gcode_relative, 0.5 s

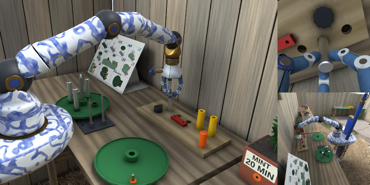R 697 10 110, 5 0 -100, 79 61 4, 16, tips 0 -14 146, 16 9 146, -14 8 146. Base. Camera -22 -800 613, 50 75 -42, 84 -55 2

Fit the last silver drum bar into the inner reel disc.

G91 G1 X-42.5 Y30.6 Z48.1 A0.0 B0.0 C0.0 S0.8
